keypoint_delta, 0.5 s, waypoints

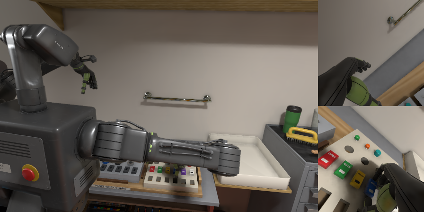R 107 640 858, 0 100 0, 10 0 100, 28, tips 16 17 106, 16 77 108, 6 43 74, -10 40 66, -22 39 60. L -365 254 1026, 0 100 0, -22 0 -98, 96, tips 15 12 123, 21 -106 124, 4 -106 125, -13 -107 122, -28 -104 102. Base. Camera 681, 1 31 95, 100 -3 0

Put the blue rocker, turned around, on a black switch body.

R500500500501500508500500493t500504500i500494500m500500500r500500500l500500500 L500500500 B500500500
